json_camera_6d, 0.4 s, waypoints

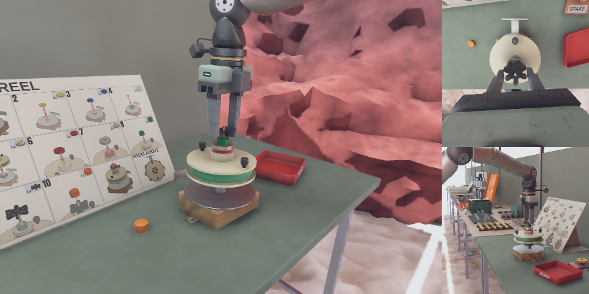R 6 -39 576, -5 94 33, 63 -22 74, 50. Camera 333, 6 -94 -32
{"arm": {"position": [0.006, -0.039, 0.576], "rotation": [-0.774, -0.246, 0.584, 0.631, -0.223, 0.743], "gripper": 0.050}}

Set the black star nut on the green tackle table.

{"arm": {"position": [0.009, -0.067, 0.566], "rotation": [-0.776, -0.246, 0.581, 0.629, -0.223, 0.745], "gripper": 0.040}}
